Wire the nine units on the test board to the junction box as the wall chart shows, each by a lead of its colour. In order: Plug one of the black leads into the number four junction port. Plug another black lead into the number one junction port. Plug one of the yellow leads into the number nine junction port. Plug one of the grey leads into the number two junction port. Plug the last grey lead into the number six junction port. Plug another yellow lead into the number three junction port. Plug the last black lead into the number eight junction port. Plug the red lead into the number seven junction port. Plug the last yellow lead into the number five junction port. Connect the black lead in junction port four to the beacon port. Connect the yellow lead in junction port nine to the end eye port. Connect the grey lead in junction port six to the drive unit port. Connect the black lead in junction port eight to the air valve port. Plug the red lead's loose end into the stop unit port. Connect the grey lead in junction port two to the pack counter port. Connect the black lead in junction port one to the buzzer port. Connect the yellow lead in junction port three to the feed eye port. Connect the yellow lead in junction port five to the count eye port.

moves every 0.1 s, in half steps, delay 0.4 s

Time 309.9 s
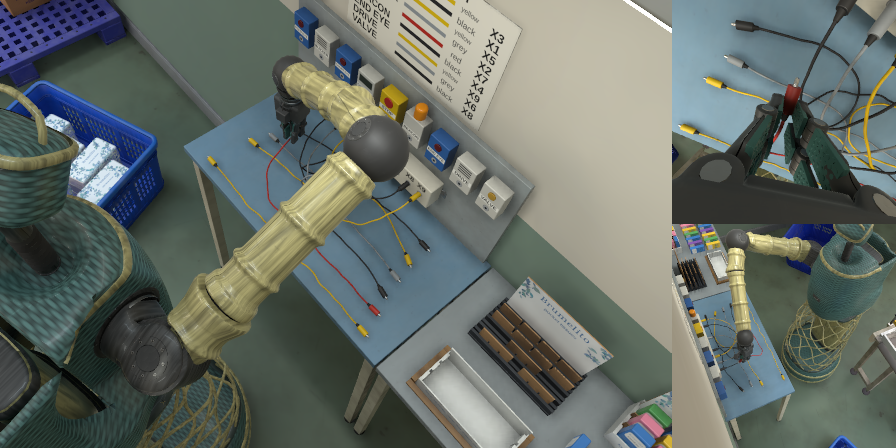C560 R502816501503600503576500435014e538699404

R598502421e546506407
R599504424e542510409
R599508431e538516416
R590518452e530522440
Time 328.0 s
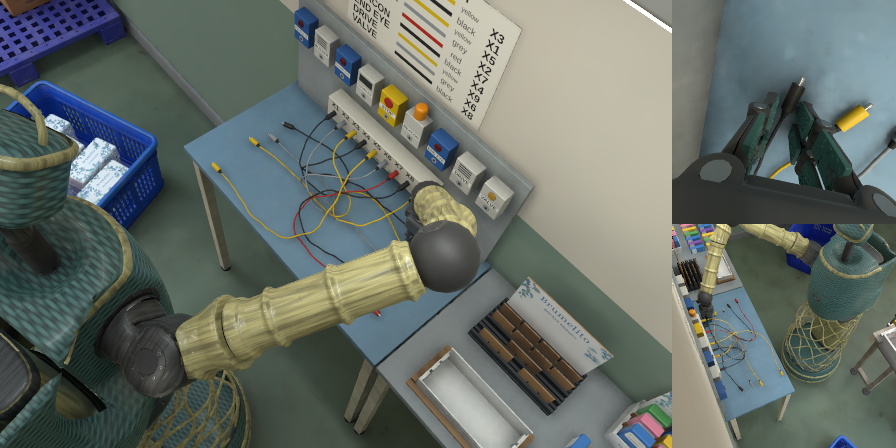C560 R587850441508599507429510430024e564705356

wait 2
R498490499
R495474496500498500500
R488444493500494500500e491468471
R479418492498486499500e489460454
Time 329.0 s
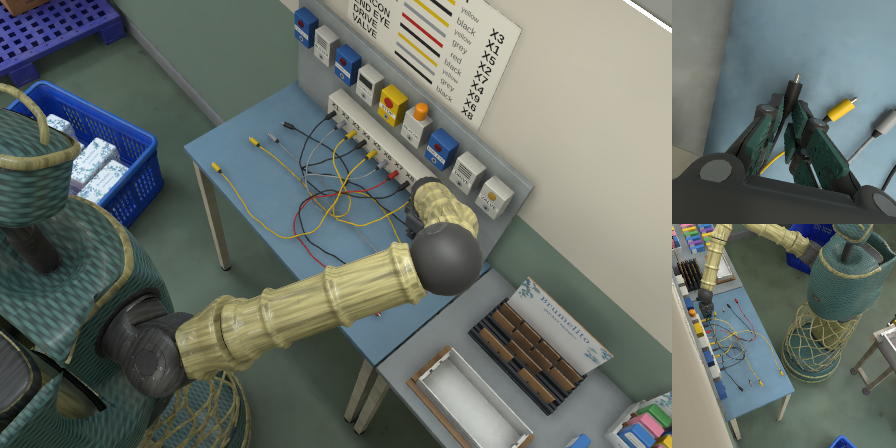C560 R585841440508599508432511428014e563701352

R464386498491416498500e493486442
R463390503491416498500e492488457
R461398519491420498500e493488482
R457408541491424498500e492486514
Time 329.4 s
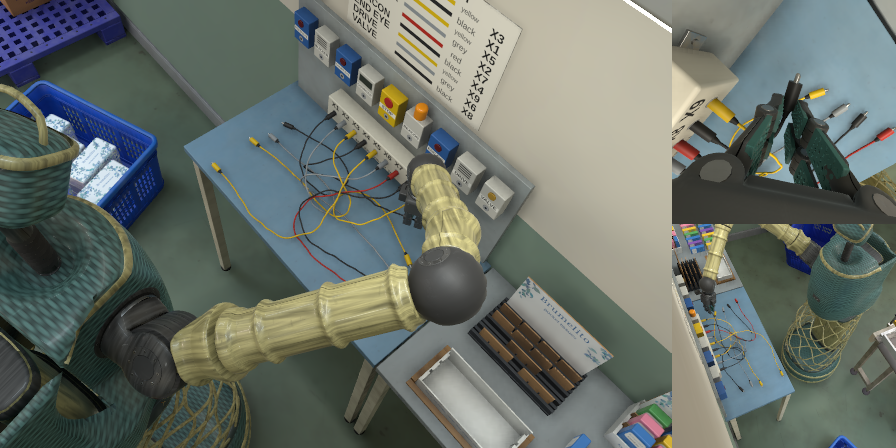C560 R578816439506600507470509405014e560692337

R455434571493432500500e491486556
R455462594494444501500e491492586
R461488596496464499500e491496593
R470504585500484500500
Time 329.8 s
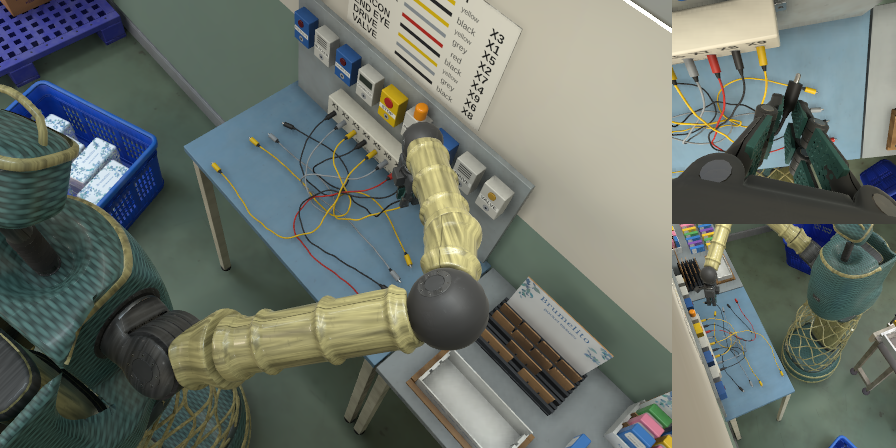C560 R570793441504600505532503405014e558689327

R480508560
R488506533
R494502515
R498500503500500500500
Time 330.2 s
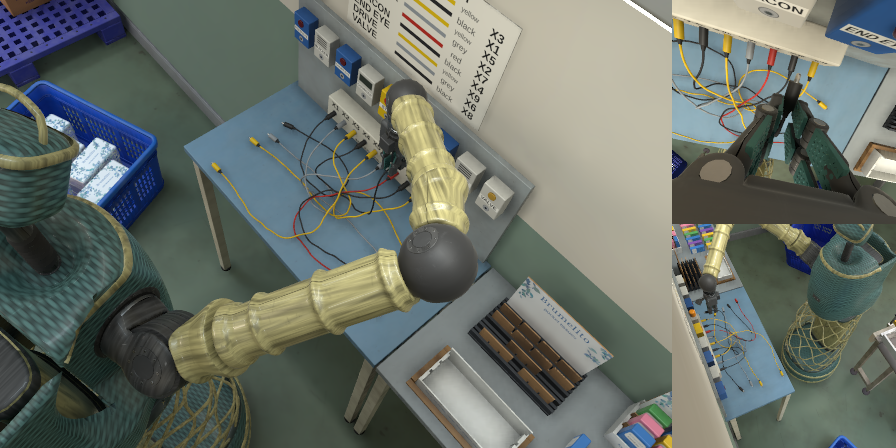C560 R561786460503600502563499422014e556687344

hold
hold
R506496512
R512494521
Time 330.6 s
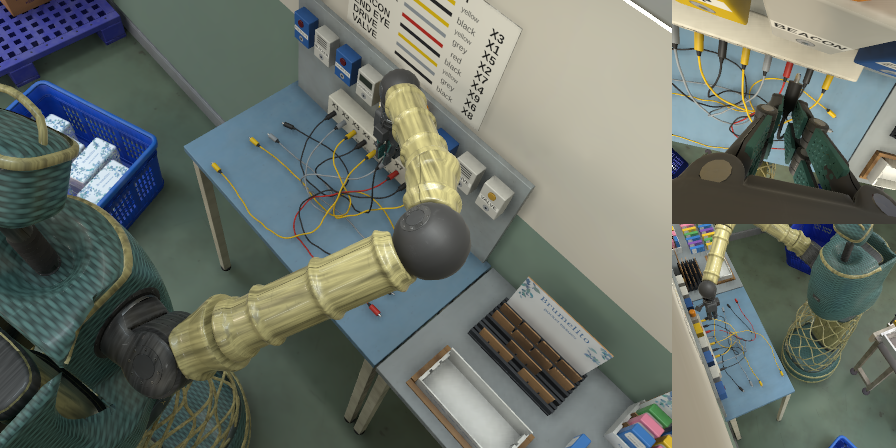C560 R559787467503600503563500423014e554687353

R516498522e502510517
R517500518e504512511
R514498511
R510498510
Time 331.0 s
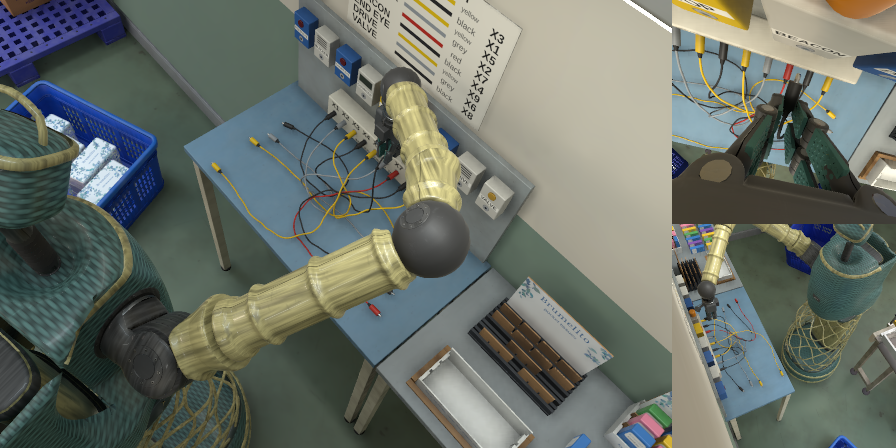C560 R560787469503600503564500423014e554687354

R510498513
R513500512
R515500514
R515500514
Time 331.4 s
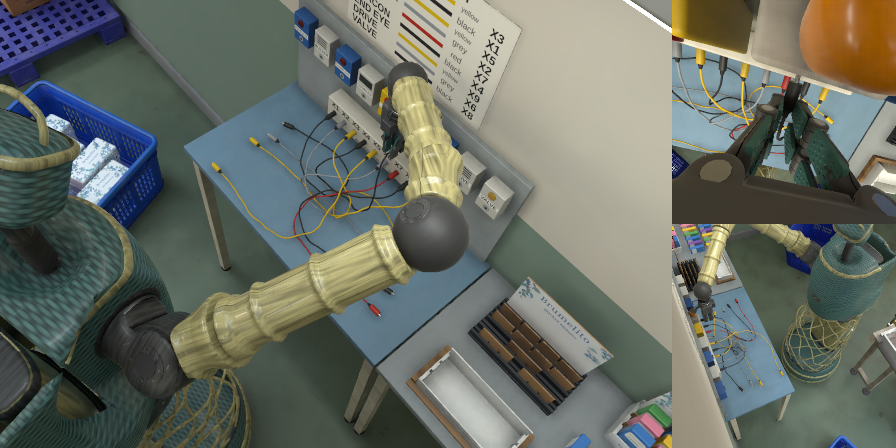C560 R563787472503600502564500423014e555689357

hold
hold
R502500504
R497500498
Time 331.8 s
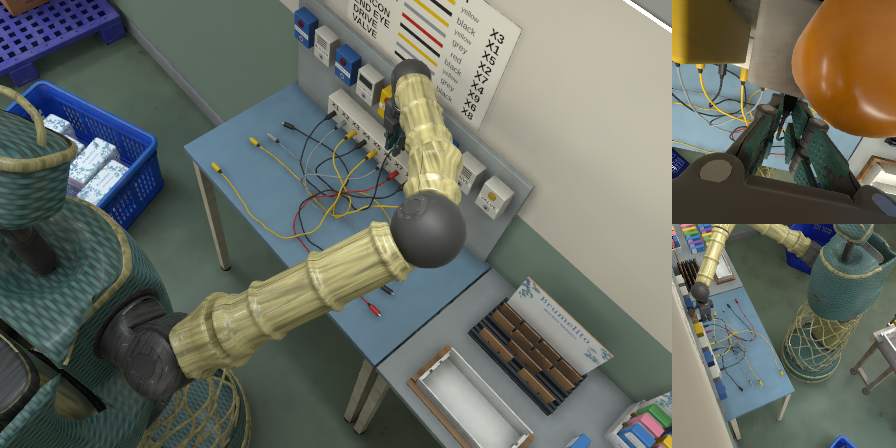C560 R565786473502600502563500423014e555690359

hold
hold
R499498502500500500513
R500498503
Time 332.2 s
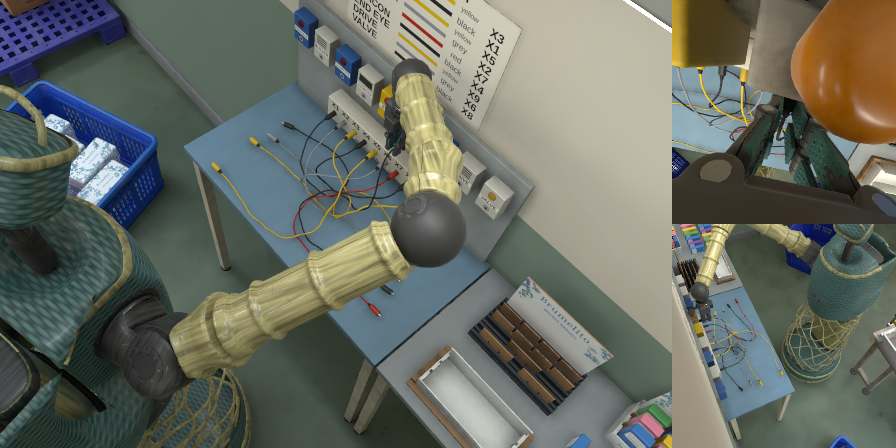C560 R565787473502600502563500422014e555690359

hold
hold
R494492495
R485480486
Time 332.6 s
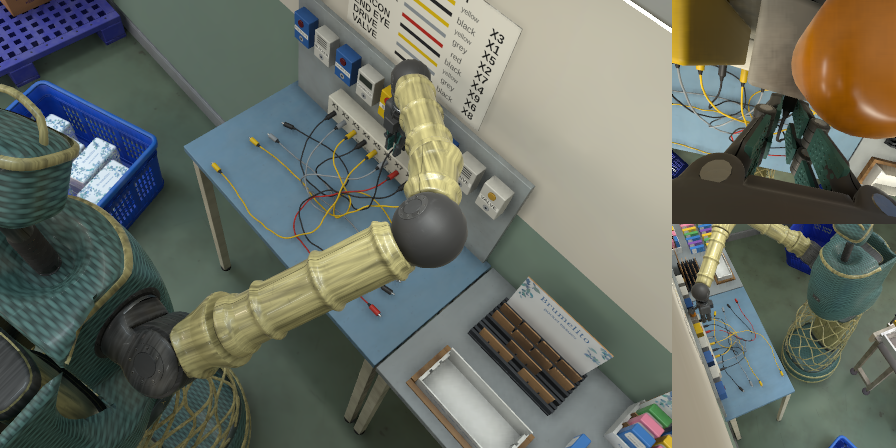C560 R565786474503600503563500423023e554689359

R473464473e498484466
R465456457500504500509e497478450
R472464434500520500500e493472432
R486480412499538502500e494474418
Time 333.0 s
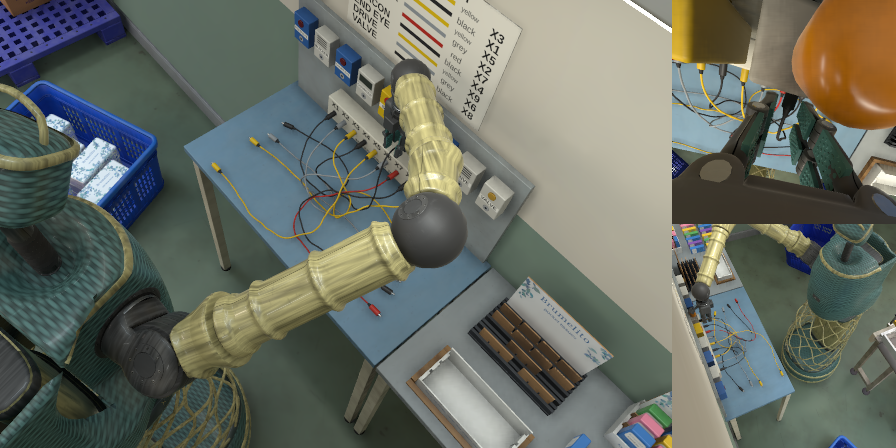C560 R565785473503600503563500423027e554689358

R512494400500558503500e496480412
R535506399500572503500e496486415
R548518416499576502500e496494435
R551532438499574502500e497498463
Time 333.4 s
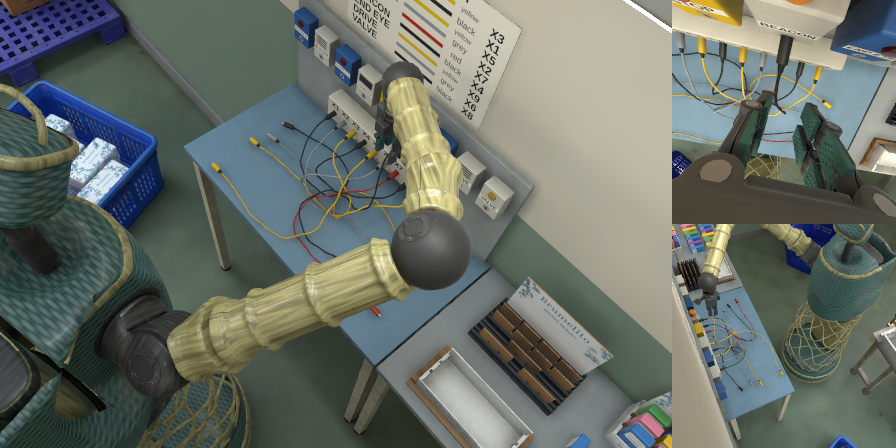C560 R559778461504600503555500416036e553684347

R542556457499576502500e499498492
R531574468499580502500e499496512
R521586478499580502500e499498529
R515590484500580500500e499498539
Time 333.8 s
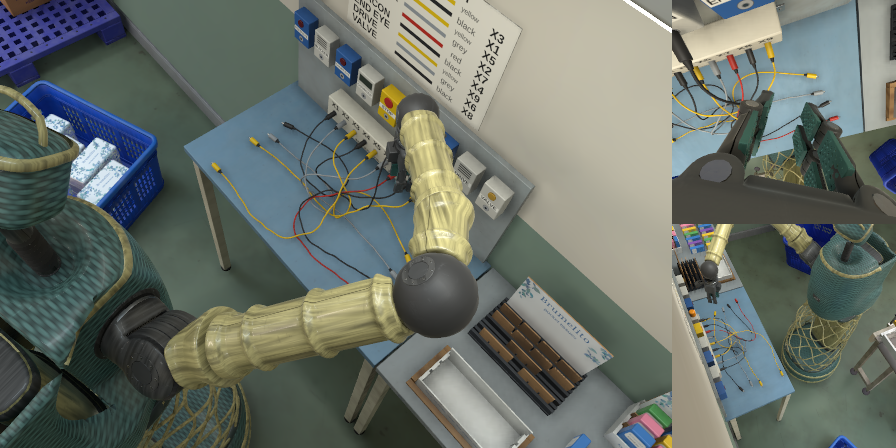C560 R566780441503600502505502400036e552681329

R510596487500580500500e500502550
R507602490500578500500e500506560
R508612493502574501500e504514568
R508616493503566500500e509524569
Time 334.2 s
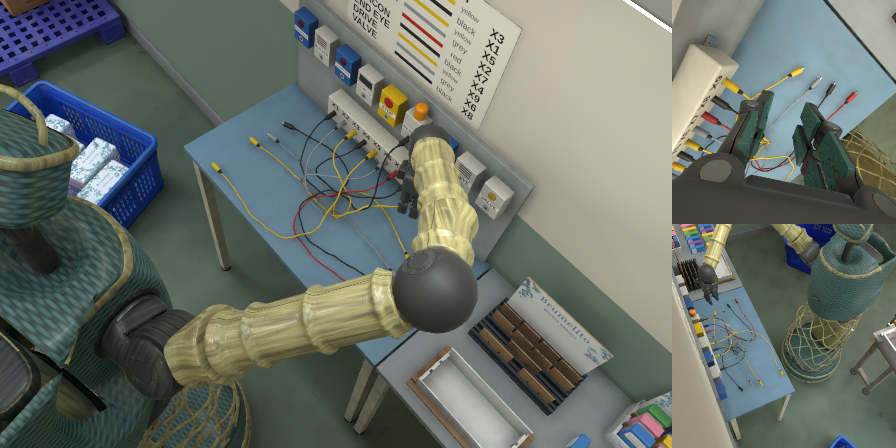C560 R573797435501600500447500415036e552680330

R506604492501540498500e513532557
R503584492500516500500e515534541
R501556496e513526527
R501532498e508516513
